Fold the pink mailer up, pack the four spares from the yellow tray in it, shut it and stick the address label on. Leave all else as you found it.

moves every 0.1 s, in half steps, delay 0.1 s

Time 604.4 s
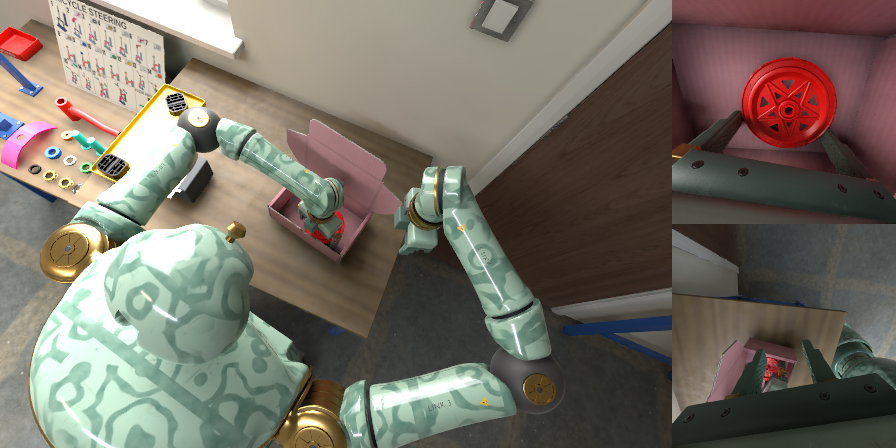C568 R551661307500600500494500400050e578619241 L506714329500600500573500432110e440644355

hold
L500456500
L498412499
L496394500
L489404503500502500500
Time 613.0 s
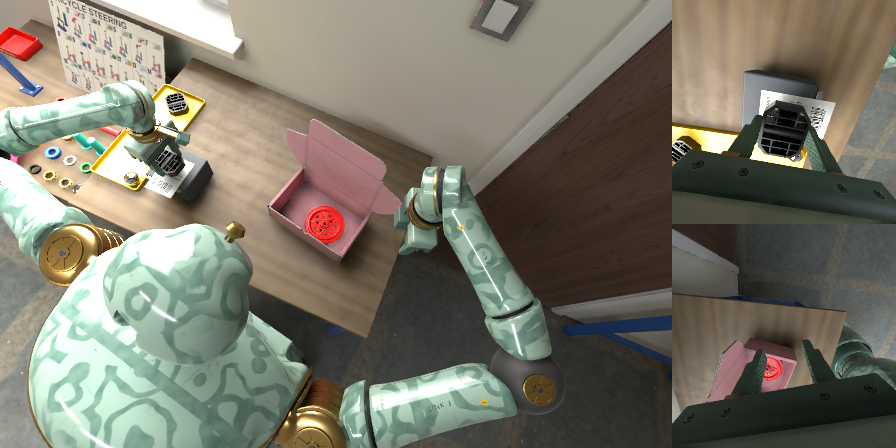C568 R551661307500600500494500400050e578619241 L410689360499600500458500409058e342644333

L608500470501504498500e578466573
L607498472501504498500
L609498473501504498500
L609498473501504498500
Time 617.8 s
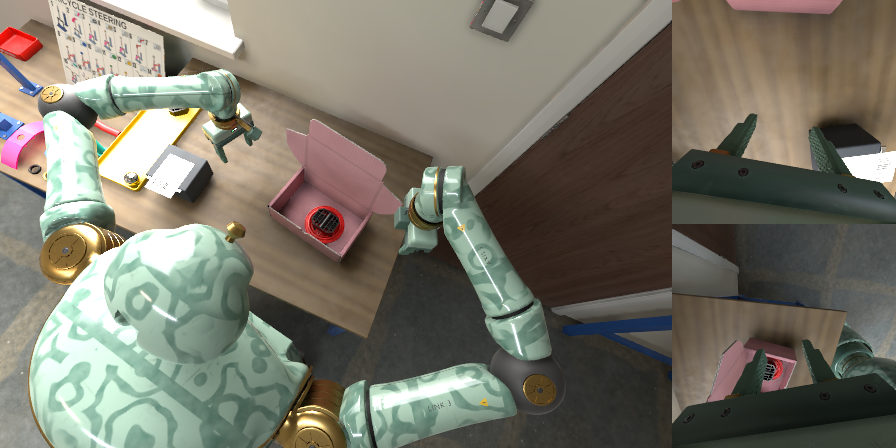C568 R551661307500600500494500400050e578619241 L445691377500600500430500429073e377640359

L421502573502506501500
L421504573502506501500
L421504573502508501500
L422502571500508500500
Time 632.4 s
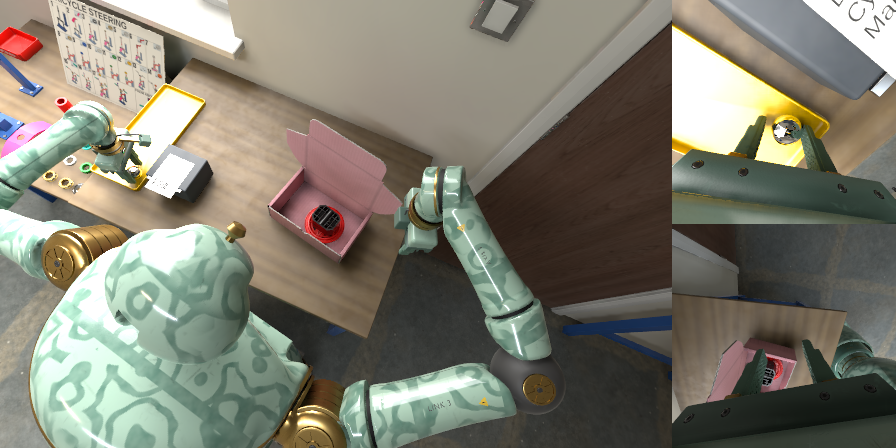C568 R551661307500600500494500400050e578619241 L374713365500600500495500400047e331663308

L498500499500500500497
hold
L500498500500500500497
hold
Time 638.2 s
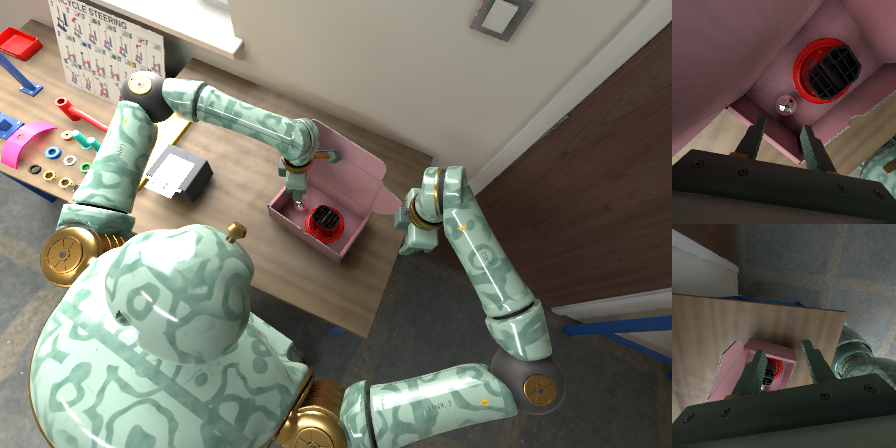C568 R551661307500600500494500400050e578619241 L490690350503600498497498400048e417629361

R464434544500512500500 L426452539481488476497
R458420555501516498500 L422456542480488475500
R457418556501516498500 L425458541480488475497
R458418555500516500500 L438460541482494474500
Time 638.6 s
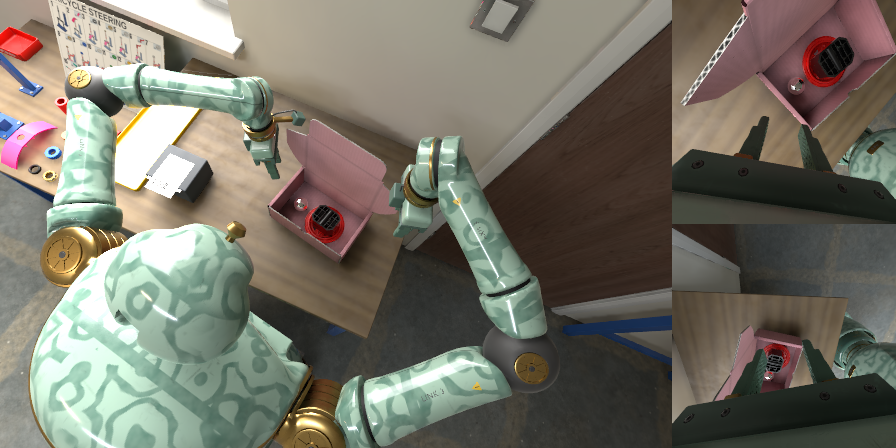C568 R545650315500600500486500401050e572612250 L474680358522597486504485401042e391631361

R458424555502516501500 L458464543488502473497
R461456563503522499500 L486476545493514467500
R465488572501528498500 L512486548501524462497
R469506577500530500500 L529490550504530459500
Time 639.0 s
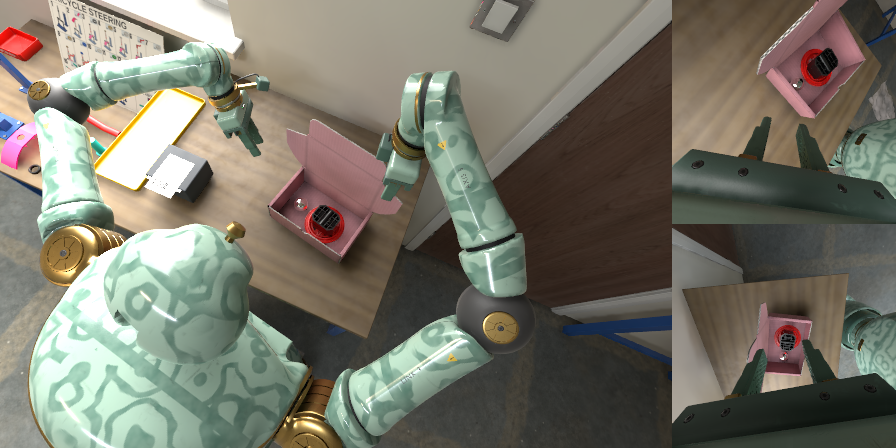C568 R536635327500600500473500404050e558602262 L465672368542588476497475403036e376637358

R469508577500530500500 L535490552507534458497
R467508576503532499500 L536490550507534458500e530526512
R469508572503530499500 L536492550508534456497
R482506545501518498500 L536490550508534456500
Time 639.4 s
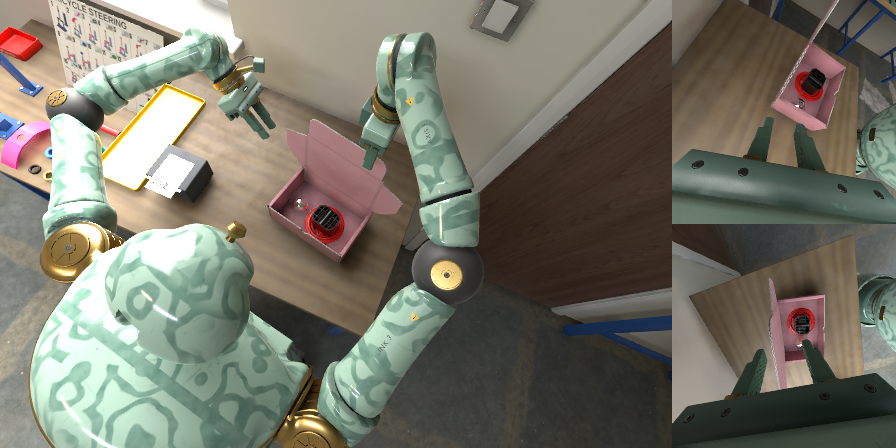C568 R529636344499600499451499413050e544603277 L472670379559573467468484407030e379644360

L534492546506532460497e563540514
L522494526505520475500e544532506
L509498505503506490497e515514502
hold
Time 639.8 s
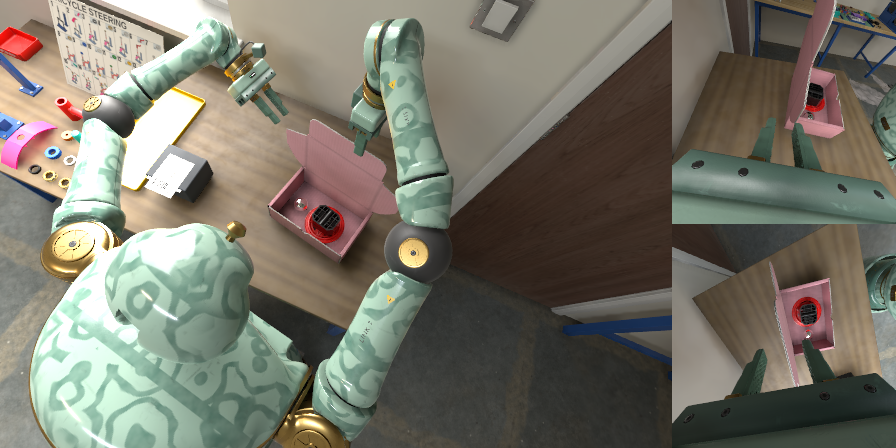C568 R527637350500600499445500417050e537605282 L478669389568558456446499416024e390651363

L498498499500500500497
hold
L501500498500500500497
hold
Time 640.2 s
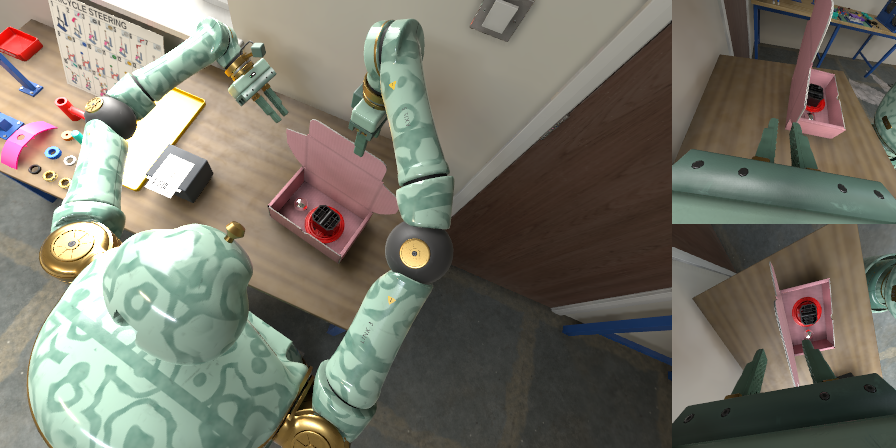C568 R527637350500600500445500417050e537605282 L478669389569557455446500416018e391651362

R498498499 L498498499500500500497
hold
L501498498500500500497
hold
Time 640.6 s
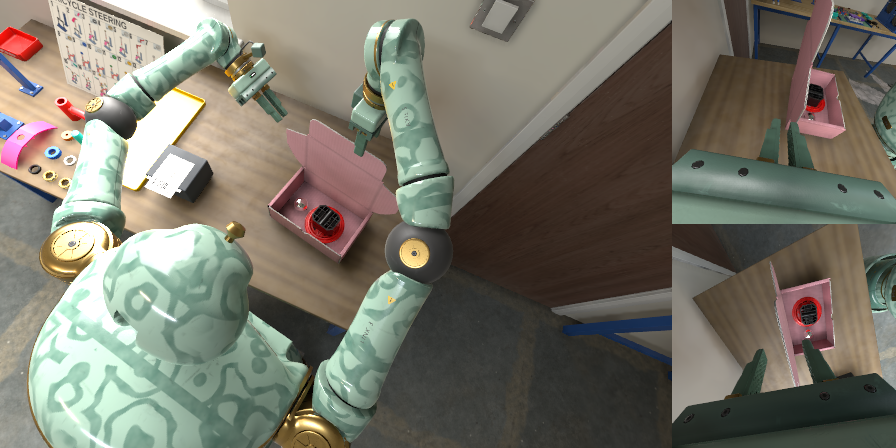C568 R527637350500600500445500417050e537605282 L478669389569557455446500416012e391651362

L499498497502500501497
hold
R499508497500500500497
R498536495
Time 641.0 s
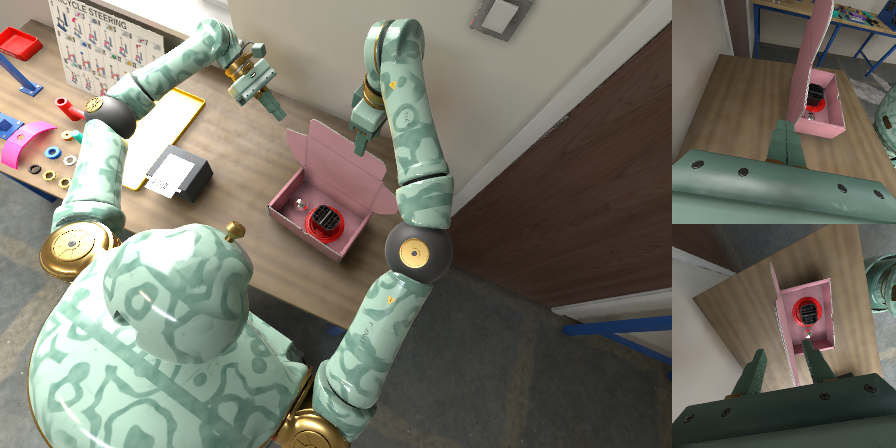C568 R527637350500600500445500417050e537605282 L478669388569558456446500416000e391651362

R498560495
R500568496e545546502
R499556497502502501460e536540501 L507502495
R499530497502502501460 L533512482e516524500
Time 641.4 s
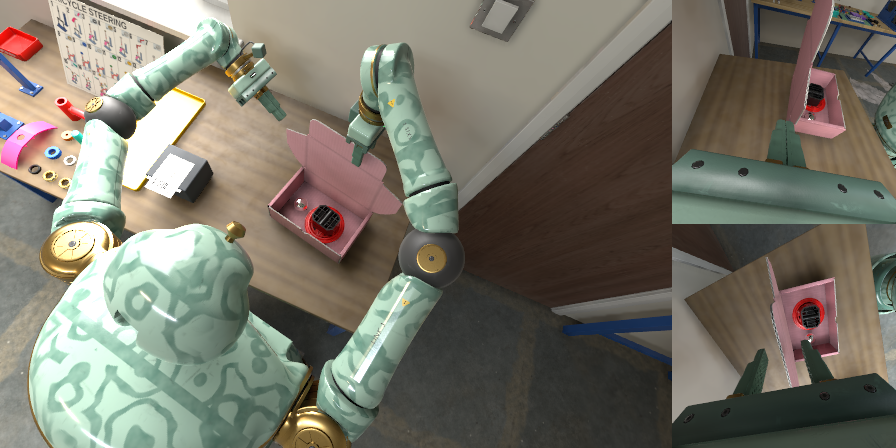C568 R527648349500600500445500417047e545611281 L478669388569558456446500416000e391651362

R499508497500500500483 L551518466500498500513e522534501
L538516457
L518508455500500500540
L506502453498500499540
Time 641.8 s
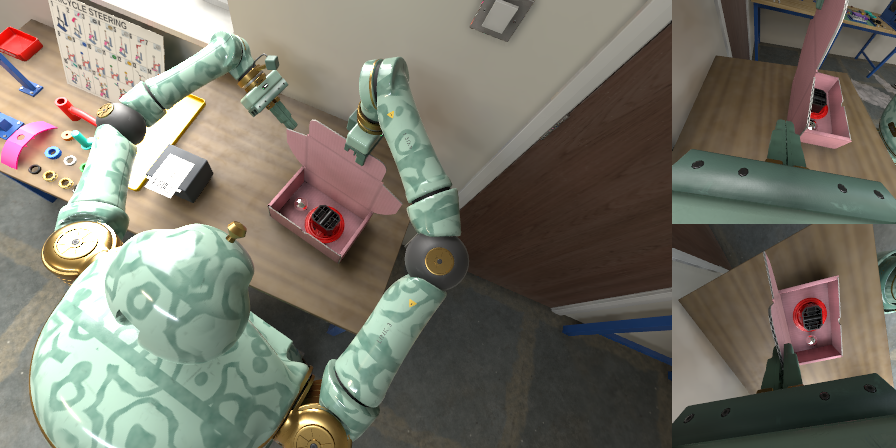C568 R527652349500600500444500417002e547613281 L486672382569558456446500416000e393656362

L508500452498500499540
L523500451500502500540
L536500456500500500522
L546500462
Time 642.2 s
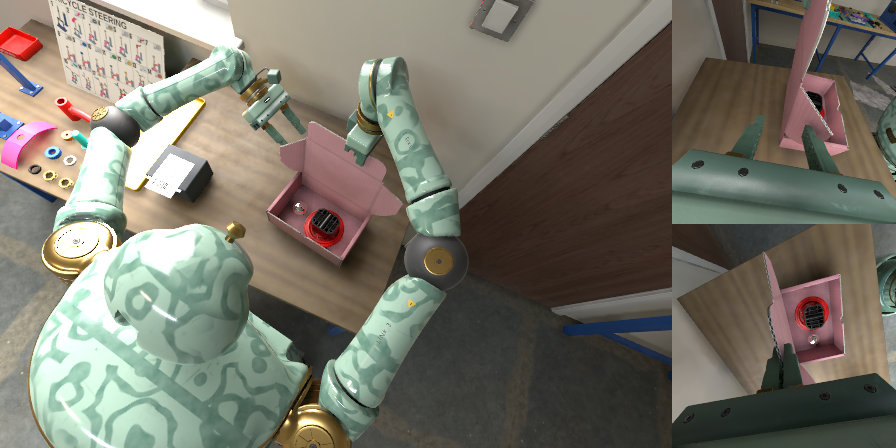C568 R527652349500600499446500416002e547613281 L489672373569558456446500416055e390657362

L550502468500500500466
L553500474
L546498482500500500460
L525498488500500500472
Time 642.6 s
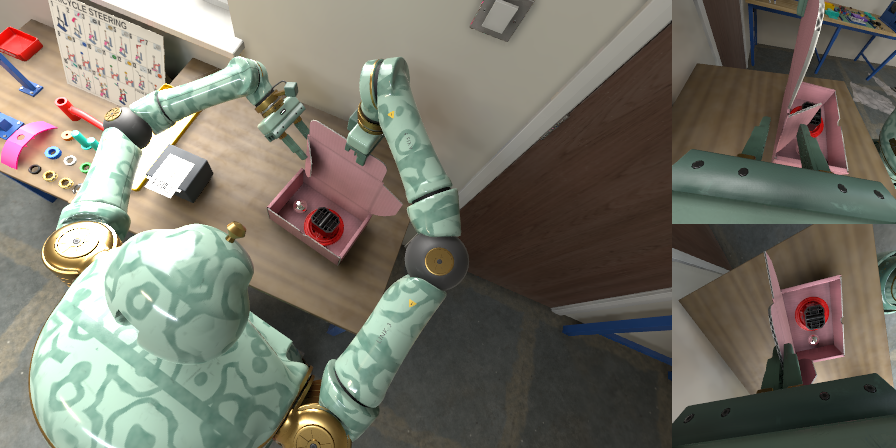C568 R527652349500600500444500417002e547613281 L499673367569558456446500416028e397658363

L506498494
hold
hold
hold
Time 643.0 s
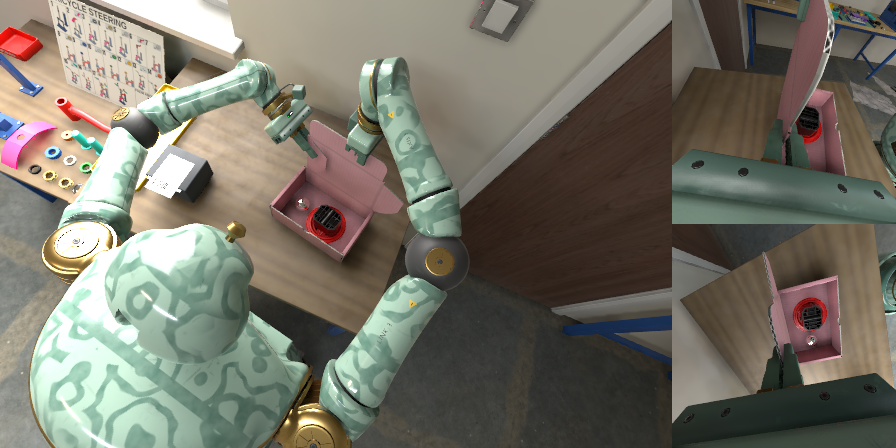C568 R527652349500600500445501417002e547613281 L501673365568558456445500416007e399658363

R494500499499502502528
hold
L502500496
R499498497500500500500
R504486497
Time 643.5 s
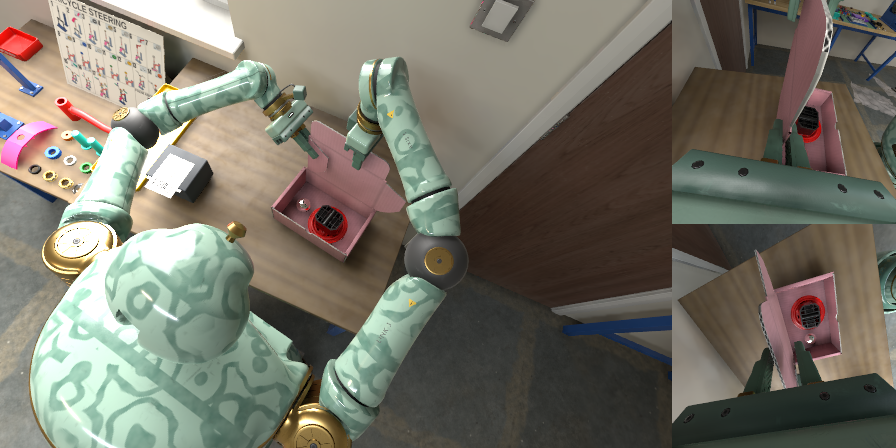C568 R526652349500600500444500417030e547614281 L502673365569558456446500416006e400658363

R516452493
R527430485501500503497
R540440481507500508500
R553468479513500518492
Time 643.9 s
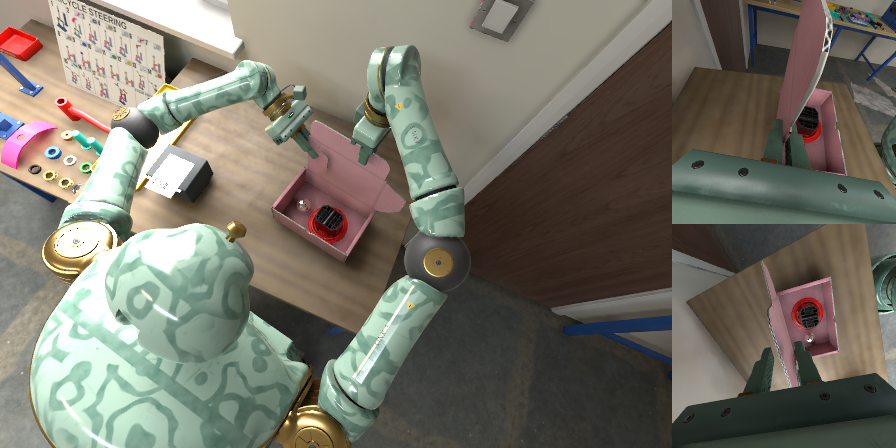C568 R530644347499600500444500417028e546609279 L502673365569558456446500416006e399658363

R566500475517500528500
R573520472521500532494
R576528471524500536500
R572530473525500537495
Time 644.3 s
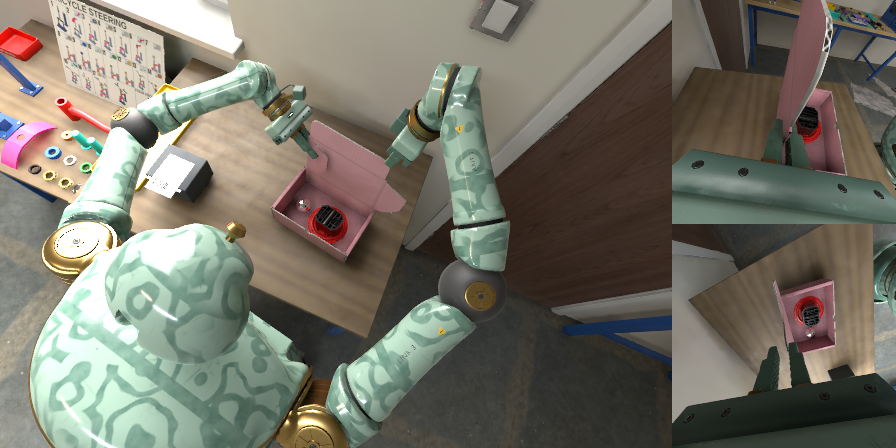C568 R543642343481597513444500417014e562614268 L502673365569558456446500416006e399658363

R563536478525500537500
R549546481524500539500
R530562487525500541500
R516574493527500542491
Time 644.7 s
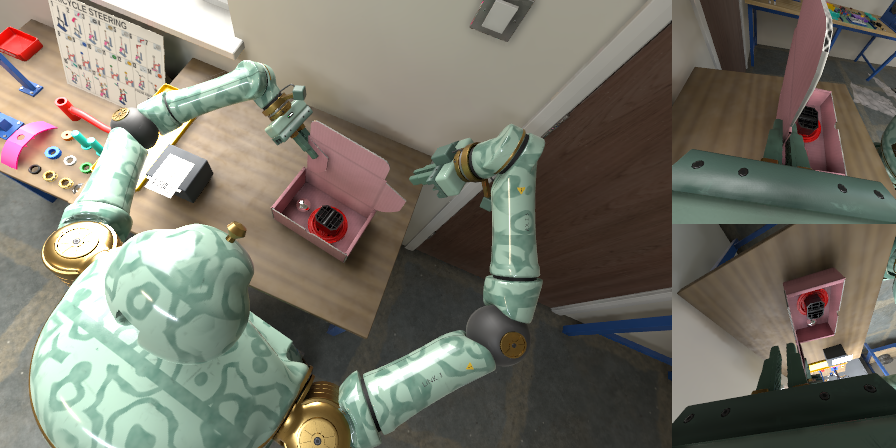C568 R557650338456585530444500417009e577630254 L502673365569558456446500416006e399658363

R509578496529500543500
R499574497525500537507
R474562502513500521500
R452544501505500507528
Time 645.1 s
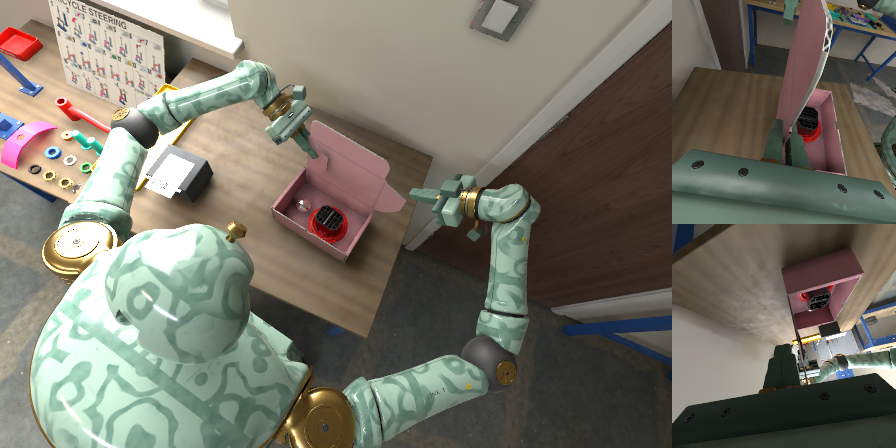C568 R559666337434560544444500417004e582652244 L502673365569558456446500416006e399658363

R448520487
R451506477500500500533
R446502491
R442500509
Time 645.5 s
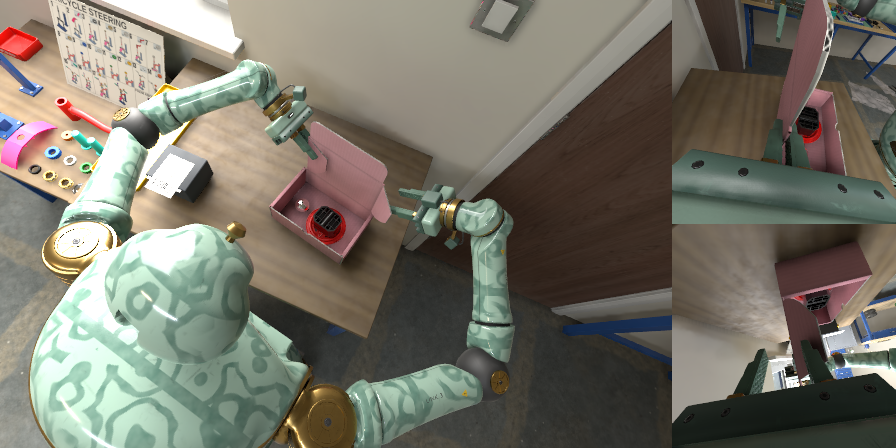C568 R550672335432557546444501417061e583657239 L502673364568558454444500417006e400658363

R442500523
R446500532498500499464
R453498540
R463498539500500500460
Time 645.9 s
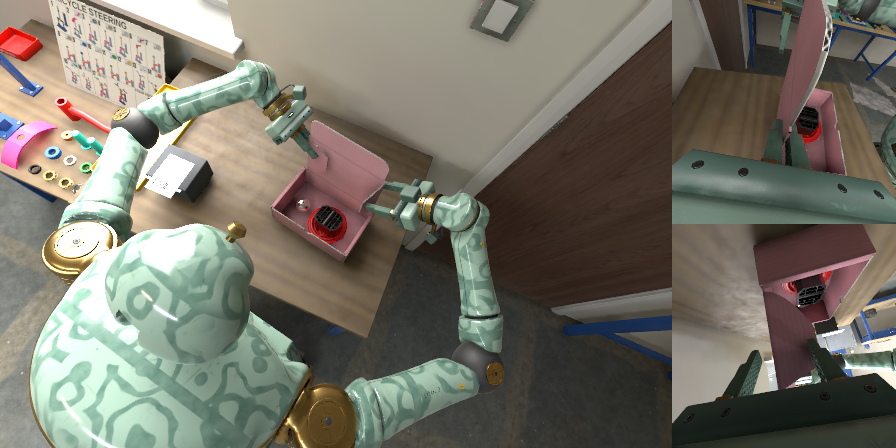C568 R538672339432557546444500417052e581659244 L502673365569558456446500416006e399658363

R475500520500500500472
R487500502
hold
hold
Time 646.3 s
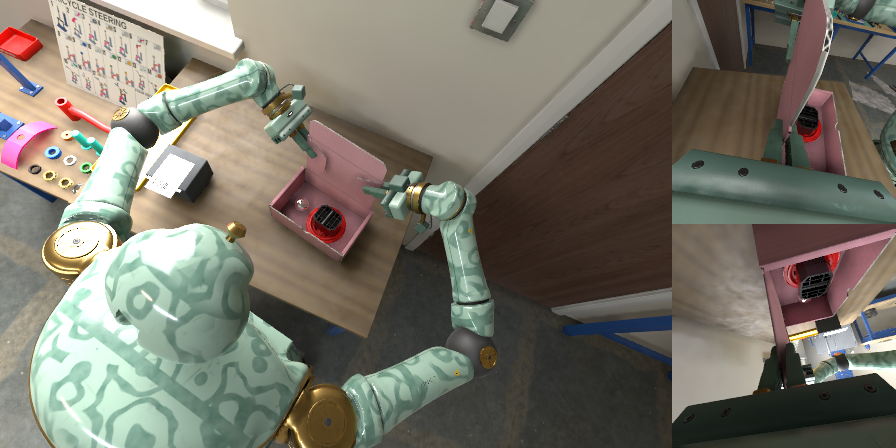C568 R533672344432558545445500417007e579659249 L501673365568558455445500417006e399658363

hold
L482498508498494499540
L460496519498494499540
L438480534500496500540
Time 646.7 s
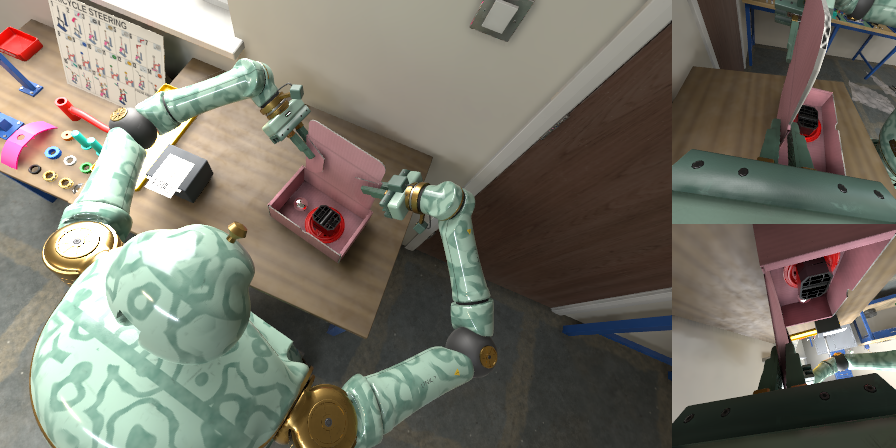C568 R533672344432557545444500417007e579659250 L499673366568558455445500416027e398658363

L435460535505498503514e455466498
L451436523516496516500
L471418507529492530490
L488410498536490538500
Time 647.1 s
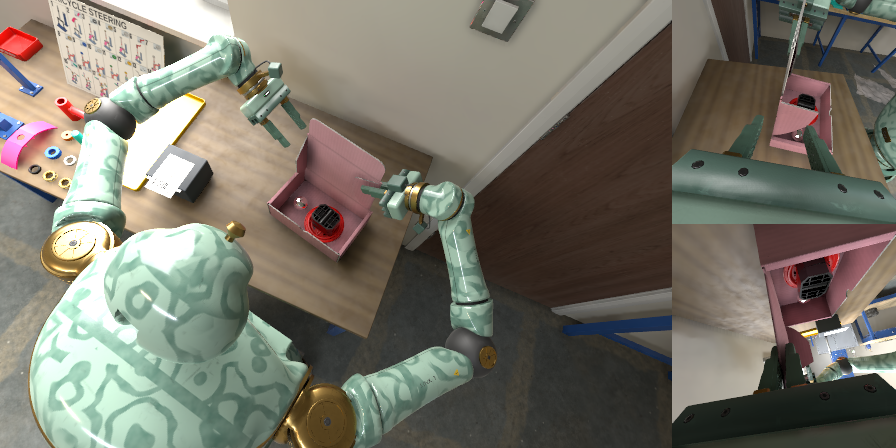C568 R532672344432557546444500417007e579659249 L487663372565566462448502415057e390652362

L495412493540490540484
L511422488538492539500
L532434483537494536497
L560454478533496532500
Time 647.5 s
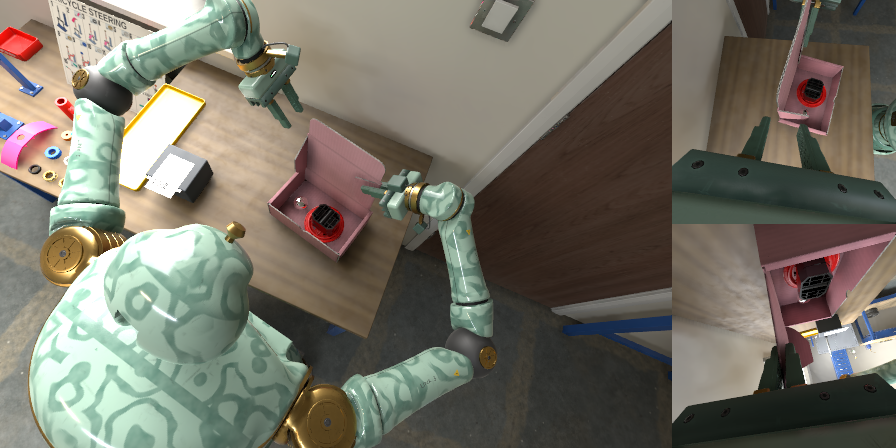C568 R533672344432557546444500417007e579659249 L488645370544589487452512413036e398630362

L581470474530498528497
L592480473528498527500
L592482473528498527500
L586490481526498523500
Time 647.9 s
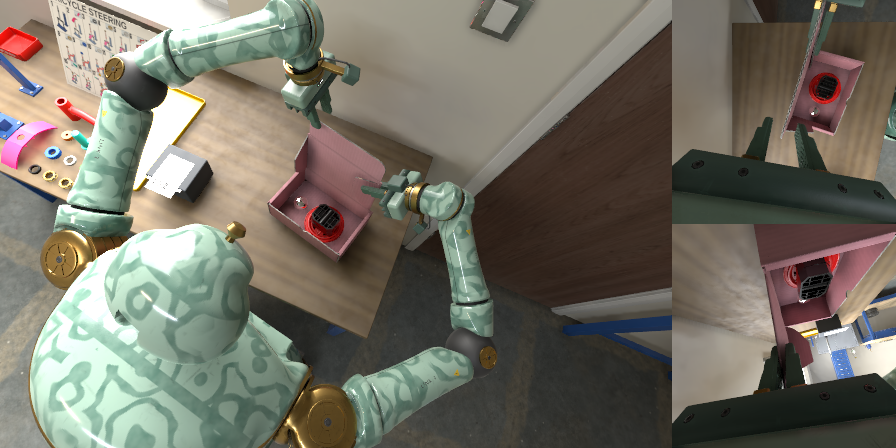C568 R533672344432557546444500417007e579659249 L505638365524597509450520416032e422614355

L575502493520500518500
L549526507509500509500
L525544514500500504503
L501546503493500505500
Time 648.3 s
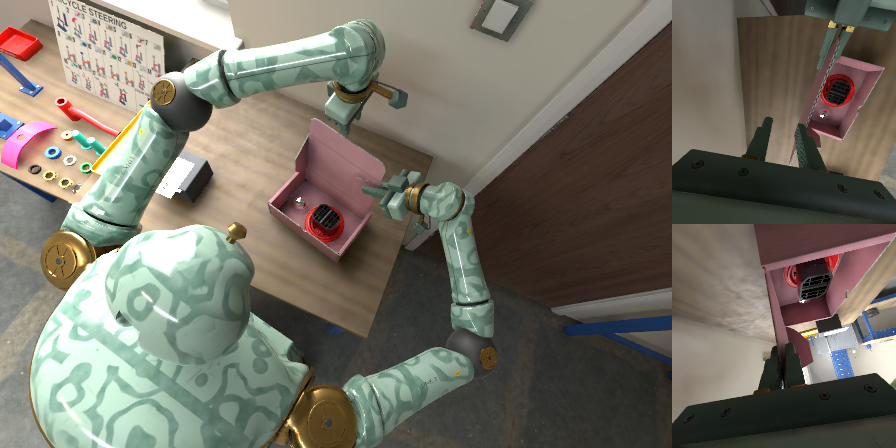C568 R533672344432557546444500417007e579659249 L518641365512597519448523418034e444610343

L487538479486500508520
L475528459480500512500
L470528451474500513500
R503498504499502502500 L475542459478500511500
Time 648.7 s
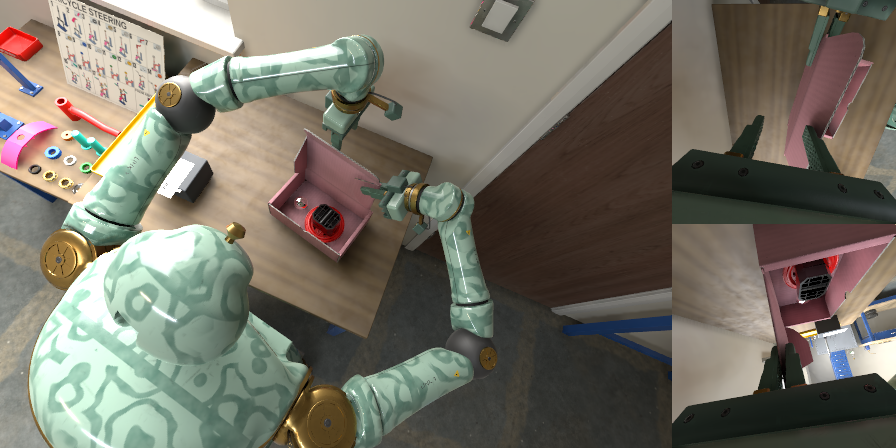C568 R532672343432558545445501416007e579659249 L515648360505600509447510416055e445614344

R503498504 L482556470486500508496
L490566481
L496566491
L498544495498500499500
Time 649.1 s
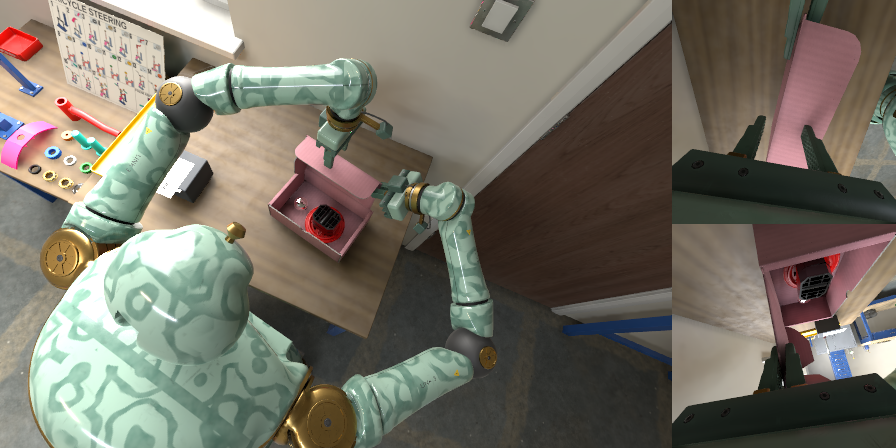C568 R533672344432557545445501416007e579659249 L512659355499600501447500415050e442618348

hold
L499506497
hold
L500504500
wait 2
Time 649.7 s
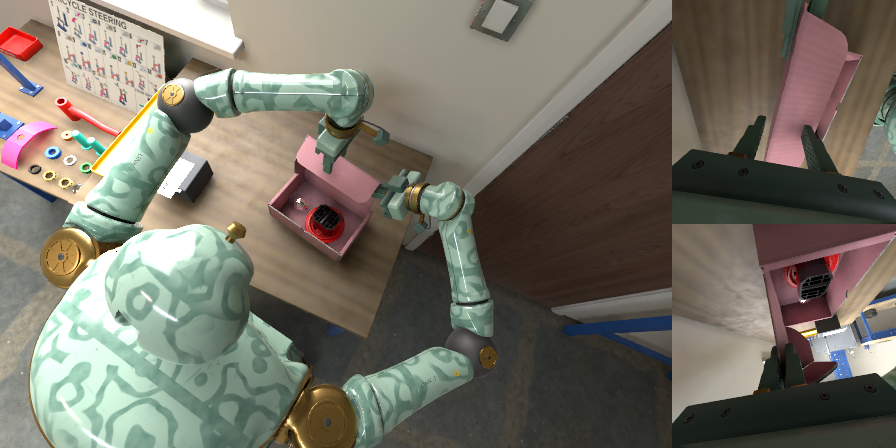C568 R533672344432557545445500417007e579659249 L512663354500600500447500415051e441621350

R517506486500502500540
R537514470500502500540
R552518456499502502537
R559518451500500500491
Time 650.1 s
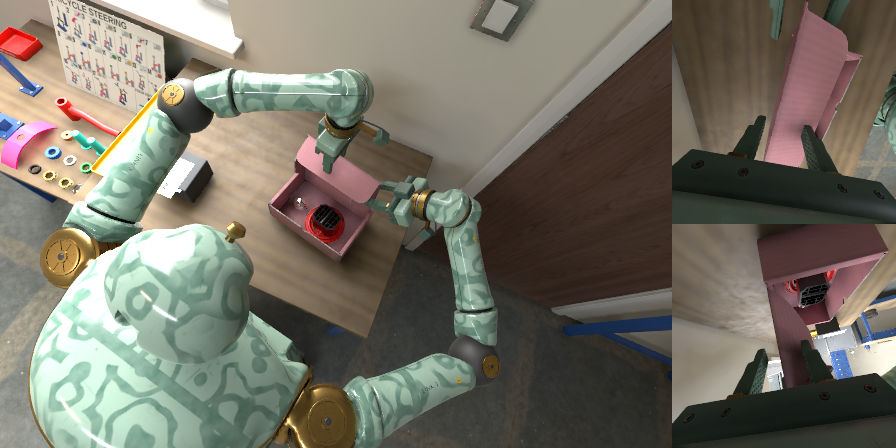C568 R538674340432557546444500417047e580659246 L512663354500600500447500415051e441621350

R566526459499494497500
R569538474496490495460
R560554503495482493470
R543564530494476490484
